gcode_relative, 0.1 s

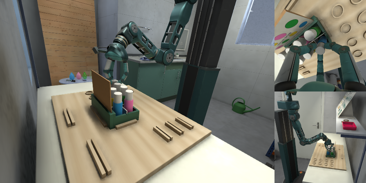R 480 175 992, 12 12 -99, -71 -69 -17, 26, tips 0 -21 152, 19 11 153, -19 11 153. Base. Camera 536 728 1158, -27 -89 -35, -96 27 8

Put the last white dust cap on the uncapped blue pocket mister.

G91 G1 X-0.1 Y0.1 Z3.9 A0.0 B0.0 C0.0 S29.3
M100 (index) 1.6 0.4 0.0
M100 (middle) -1.6 0.3 0.1
